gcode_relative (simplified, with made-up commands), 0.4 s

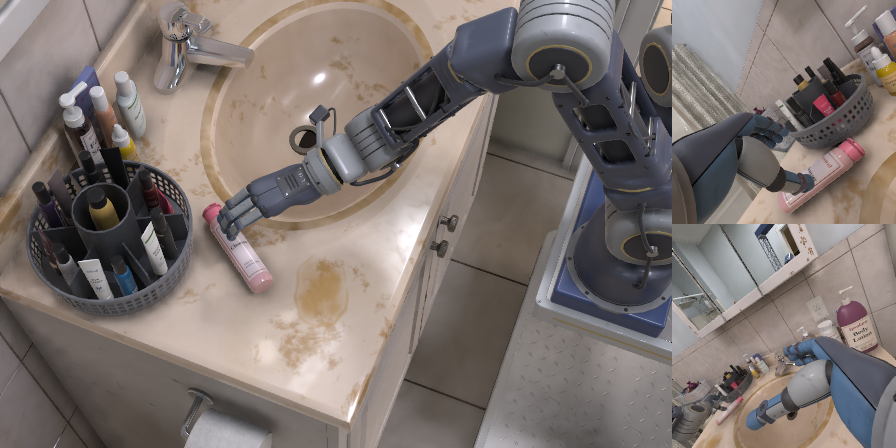R 527 -209 1129, 21 97 -15, 98 -21 -1, 81, tips 13 -10 103, 18 89 104, 3 90 105, -11 90 102. L 706 317 937, 45 27 -85, -49 -72 -49, 60, tips 12 -3 104, 18 -76 105, 3 -76 106, -10 -76 102. Camera 331 892 2070, 20 -46 -86, -93 -38 -1

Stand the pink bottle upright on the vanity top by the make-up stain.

T1 G91 G1 X-0.2 Y-0.4 Z0.0
T2 G91 G1 X6.6 Y-1.7 Z-10.7 A-0.7 B6.0 C2.3 S60.3
